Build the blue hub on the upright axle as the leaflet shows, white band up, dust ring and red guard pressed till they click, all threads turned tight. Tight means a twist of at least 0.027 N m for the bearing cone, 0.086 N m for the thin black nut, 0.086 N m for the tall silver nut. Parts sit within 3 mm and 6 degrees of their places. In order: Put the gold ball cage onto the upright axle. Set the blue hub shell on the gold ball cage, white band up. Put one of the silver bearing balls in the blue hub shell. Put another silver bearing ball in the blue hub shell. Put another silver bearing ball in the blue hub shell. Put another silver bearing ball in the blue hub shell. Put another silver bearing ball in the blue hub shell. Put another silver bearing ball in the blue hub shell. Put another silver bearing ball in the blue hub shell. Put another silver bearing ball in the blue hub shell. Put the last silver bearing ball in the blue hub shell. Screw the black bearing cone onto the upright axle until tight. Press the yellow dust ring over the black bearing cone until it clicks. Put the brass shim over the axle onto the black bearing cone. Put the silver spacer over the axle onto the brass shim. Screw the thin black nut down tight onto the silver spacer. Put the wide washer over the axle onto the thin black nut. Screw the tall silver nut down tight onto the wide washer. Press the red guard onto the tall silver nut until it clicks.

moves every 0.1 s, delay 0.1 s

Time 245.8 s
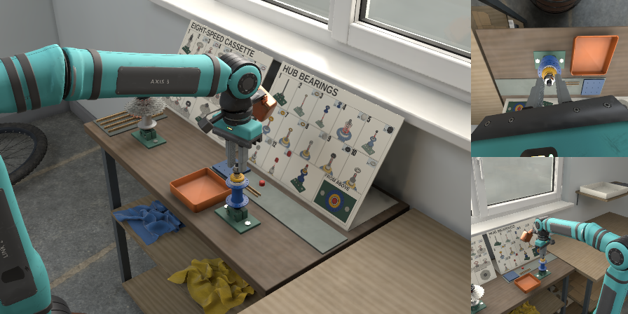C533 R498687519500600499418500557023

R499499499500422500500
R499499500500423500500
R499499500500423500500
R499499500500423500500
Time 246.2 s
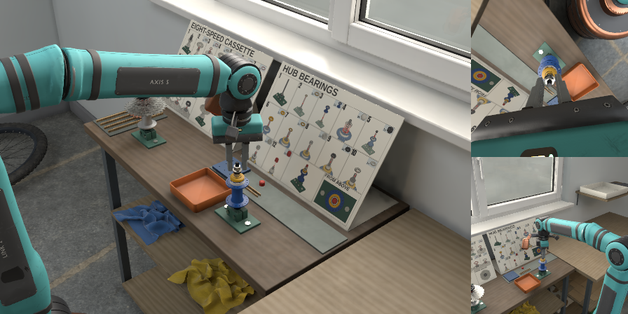C533 R498687519501600500402501480023

R499499499500423500500
R499499499499426500500
R499499499499445500500
R500499500499467500500
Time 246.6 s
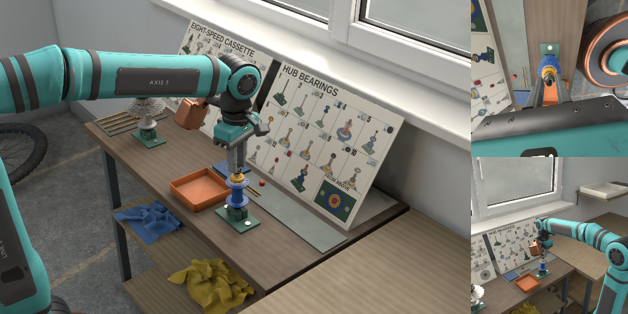C533 R498687519500600501446501416023

hold
hold
hold
hold
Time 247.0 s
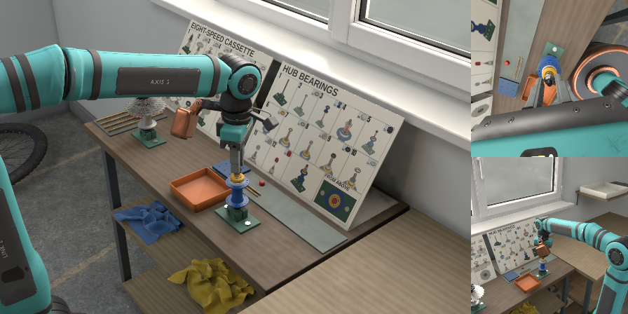C533 R498687519500600500472500404023

R499499499500500500477
hold
hold
hold
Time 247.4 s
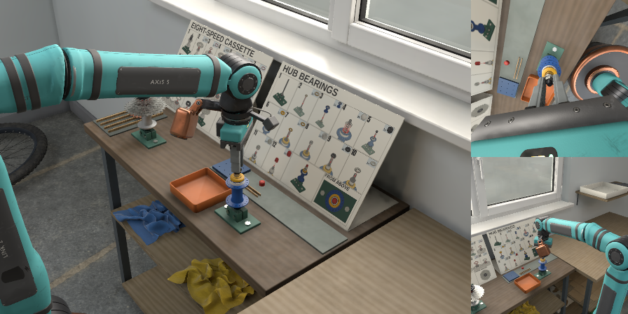C533 R498687519500600500472500404016

R499499500500504500500
R499499500500522500500
R499499500500544500500
R499499500500562500500
R499499500501571500500
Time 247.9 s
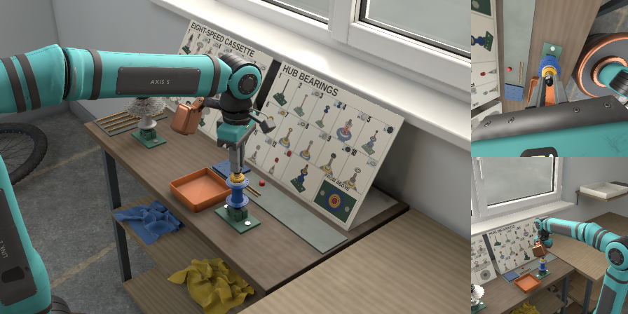C533 R498687519500600500450500413016

R499499500501574500500
R499499500501576500500
R499499500501576500500
R499499500501577500500
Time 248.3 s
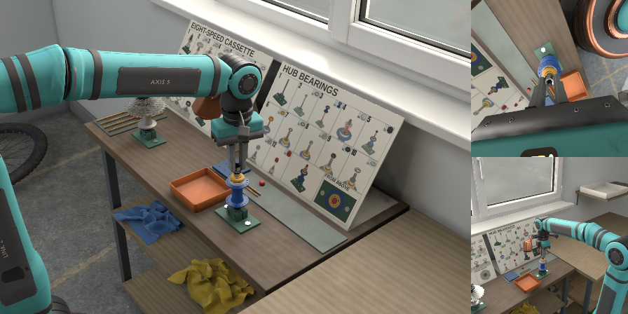C533 R498687519500600500404500472016

R499499500500577500500
R499499500500577500500
R499499500500576499500
R499499500500576499500
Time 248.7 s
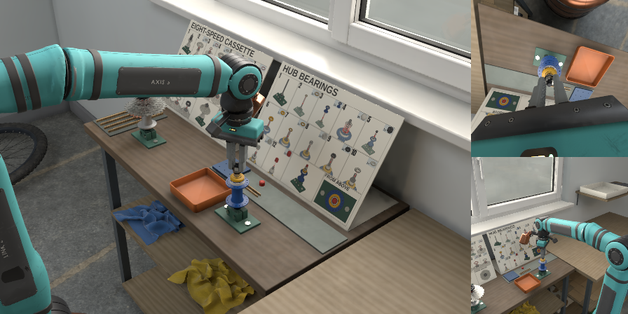C533 R498687519499600500413500550016

R499499500500576499500
R499499500500577499500
R500499500500577500500
R500499500500577500500
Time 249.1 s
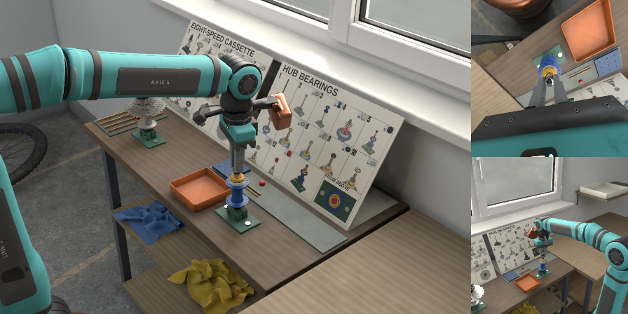C533 R498687519500600500475500597016

R500499499500576500500
R500499499500576500500
R500499499500576500500
R499499499499577500500
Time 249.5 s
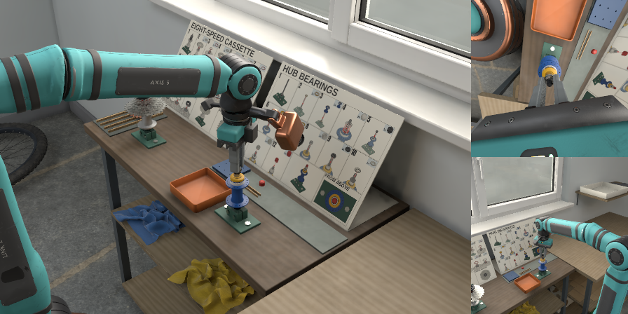C533 R498687519500600501551500586016

R499499499499577500500
R499499499499573500500
R499499499500554500500
R499499499500533500500
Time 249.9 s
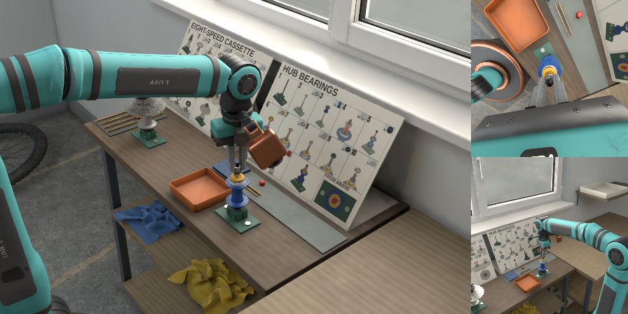C533 R498687519500600500597500524016

hold
hold
hold
hold
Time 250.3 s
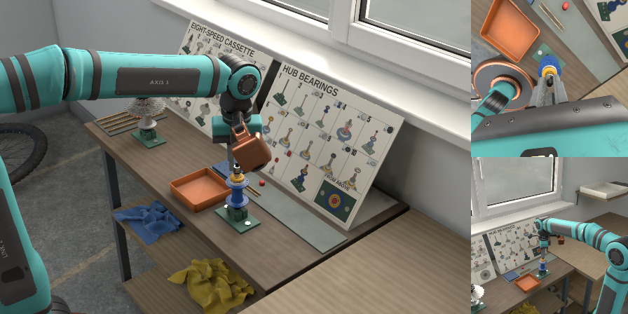C533 R498687519500600500600500505016

R499499499500521500500
R499499499500538501500
R499499499500540501500
hold
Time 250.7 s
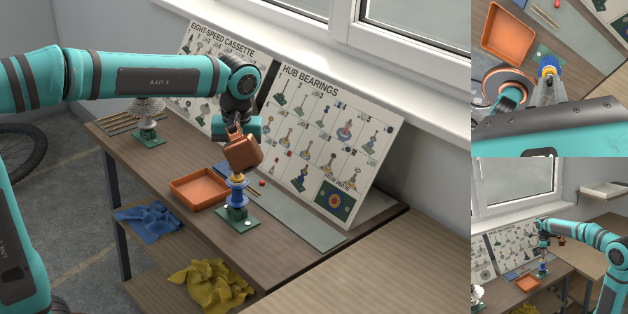C533 R498687519501600500599500483016

hold
hold
hold
hold
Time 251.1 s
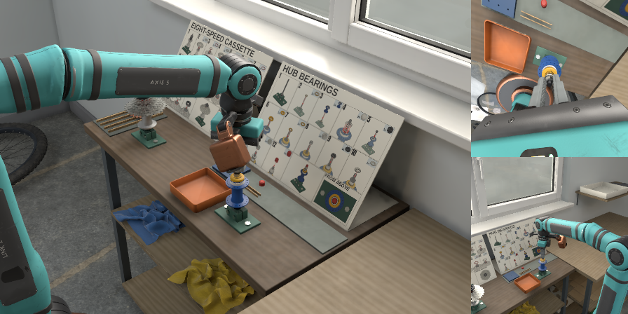C533 R498687519500600500595500467016

R499498499500521500500
R499498499500539500500
R499498499500540500500
R499498499500528500500
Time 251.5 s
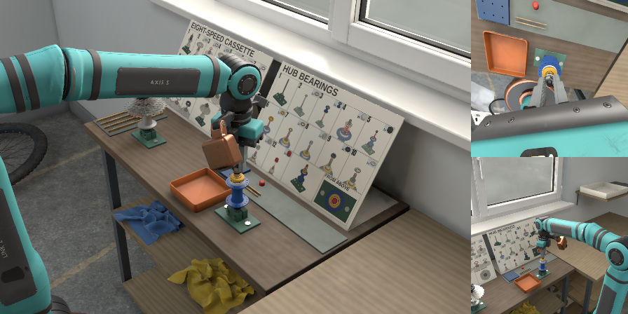C533 R498687519500600500585500448016

hold
hold
hold
hold
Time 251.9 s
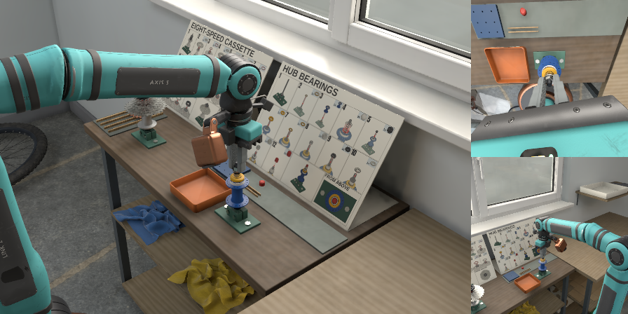C533 R498687519501600500575500434016

R499498499500505501500
R499498499500509501500
hold
R499498499500506500500
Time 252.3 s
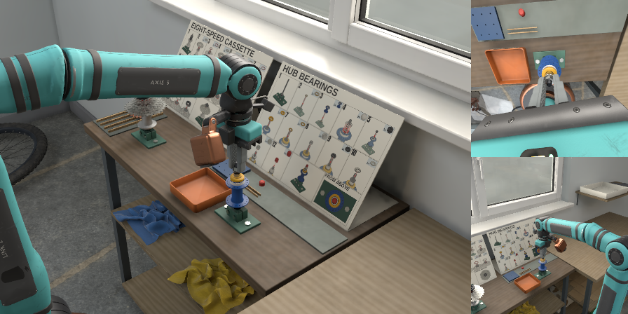C533 R498687519500600500572500430016

hold
hold
hold
hold
R500498500500500500510
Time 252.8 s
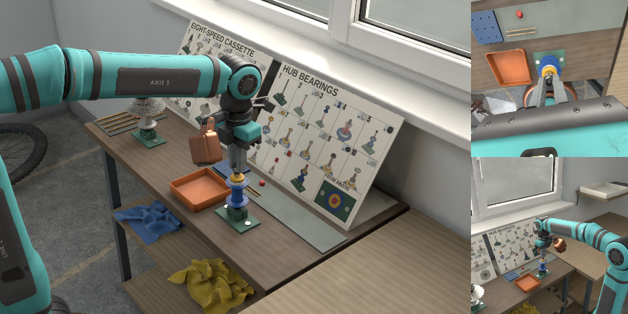C533 R498687519500600500569500428016

R500498500500500500507
hold
R499500500
R499500499500489500500
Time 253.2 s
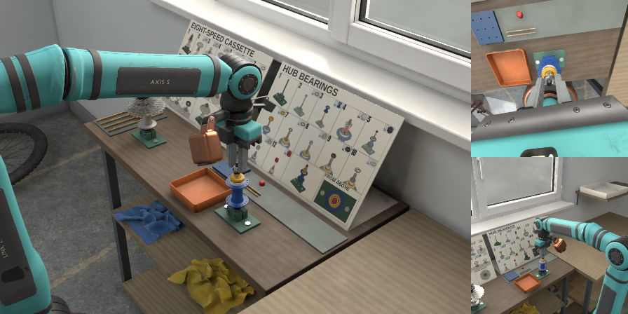C533 R498687519500600500569500428023

R499499499500471500500
R499499499500453500500
R499499500500441500500
R499499500500435499500
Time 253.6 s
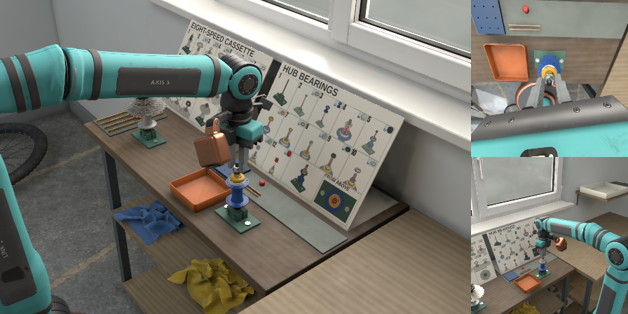C533 R498687519500600500583500444023

R499499500500433499500
R499499500500443499500
R499499499500462500500
hold
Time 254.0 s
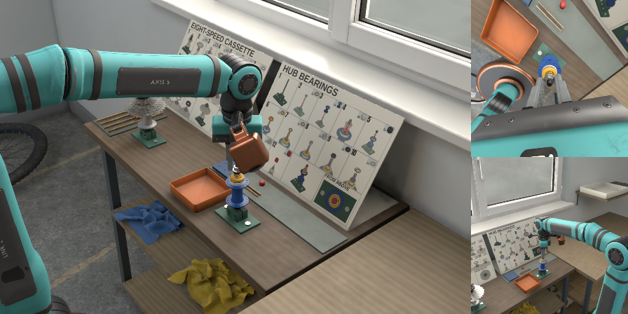C533 R498687519500600500600500507023

hold
hold
hold
hold
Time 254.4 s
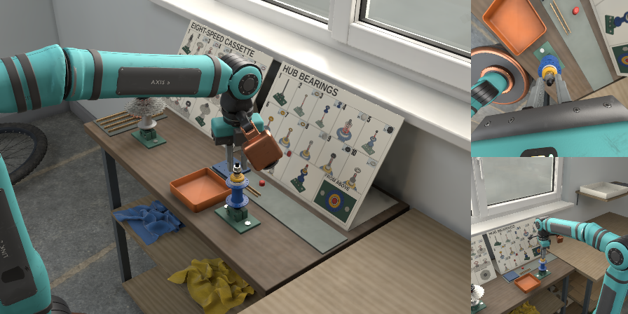C533 R498687519500600500597500524023

R499499500500500499478
hold
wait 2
R499499500500511500500
R499499500500532500500
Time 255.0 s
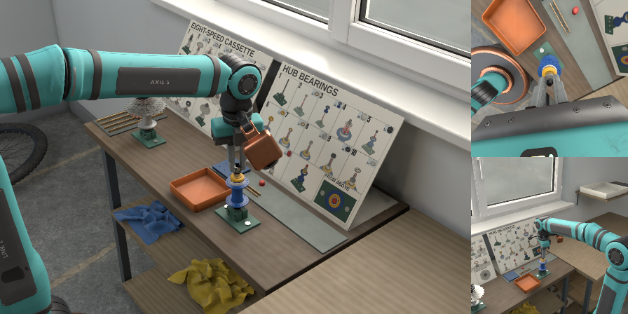C533 R498687519500600500597500524016

R499499500500541500500
R499499499500534500500
hold
hold
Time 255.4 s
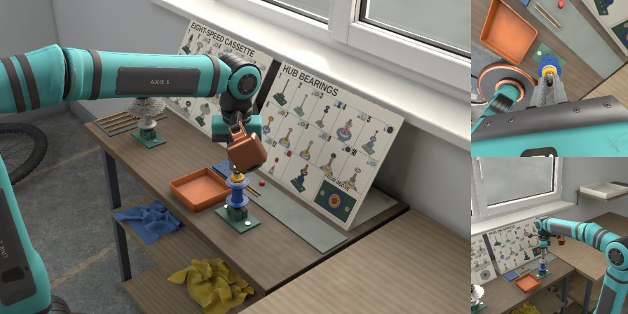C533 R498687519500600500600500493015

hold
hold
hold
R499499499500522500500
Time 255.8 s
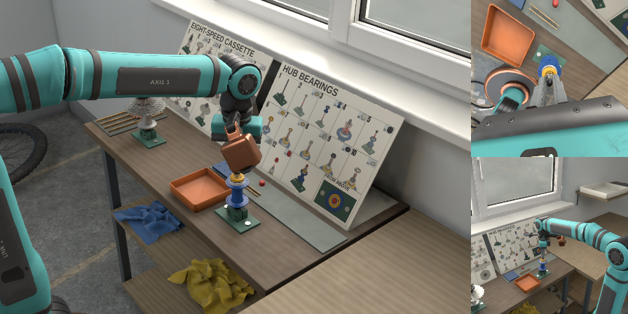C533 R498687519500600500599500487015

R499499499500540500500
R499499499500542500500
hold
hold
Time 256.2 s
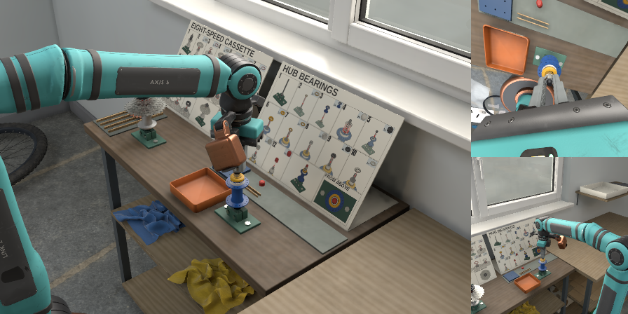C533 R498687519500600500590500457016

hold
hold
hold
R500499500500517500500
R500499500500530500500
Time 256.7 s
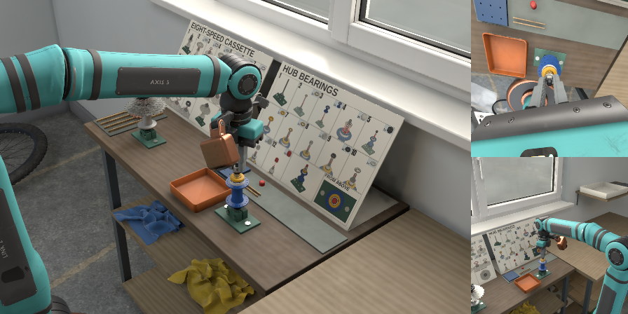C533 R498687519500600500587500451016

R500499500500531500500
hold
hold
hold
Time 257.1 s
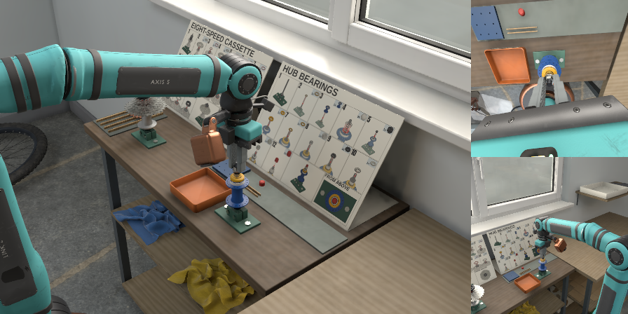C533 R498687519500600500572500430017

hold
hold
R499499499500501500510
R499499499500501500506
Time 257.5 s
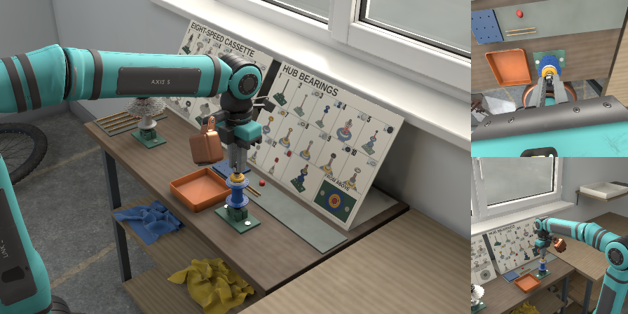C533 R498687519500600500570500428016

hold
hold
R499499500500497500500
R499499500500481500500
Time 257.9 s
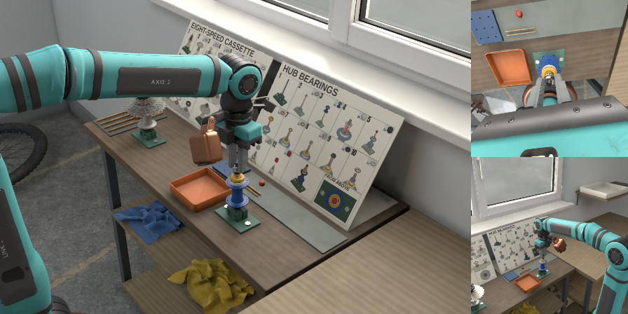C533 R498687519500600500569500428022

R499499500500462500500
R499499500501445500500
R499499499501437500500
R499499499501434499500
